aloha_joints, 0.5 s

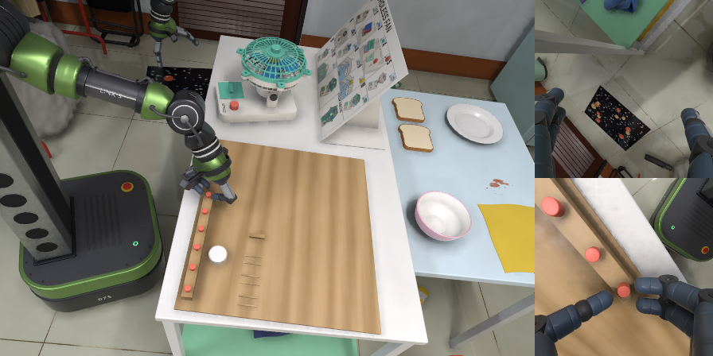R joints 21 -12 88 -27 -47 -134, 377 -372 826, -3 4 -100, -58 81 5, 21, tips 0 -19 128, 12 19 130, -12 19 130. L joints 14 1 62 0 -80 1, 420 307 749, 37 11 -92, -89 -25 -39, 126, tips 0 75 145, 12 -74 147, -12 -74 147. Torso joints 806. Base. Camera 258 -885 1578, 28 55 -79, 94 -32 11
[0.246, 0.011, 1.084, 0.006, -1.396, 0.025, 1.00, 0.000, 0.075, 0.145, 0.012, -0.074, 0.147, -0.012, -0.074, 0.147, 0.374, -0.210, 1.534, -0.469, -0.815, -2.332, 0.17, 0.000, -0.019, 0.128, 0.012, 0.019, 0.130, -0.012, 0.019, 0.130, 0.806, 0.000, 0.000, 0.000]

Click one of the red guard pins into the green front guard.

[0.246, 0.011, 1.084, 0.005, -1.396, 0.026, 1.00, 0.000, 0.075, 0.145, 0.012, -0.074, 0.147, -0.012, -0.074, 0.147, 0.374, -0.209, 1.525, -0.472, -0.808, -2.327, 0.11, 0.000, -0.016, 0.130, 0.012, 0.015, 0.131, -0.012, 0.015, 0.131, 0.806, 0.000, 0.000, 0.000]
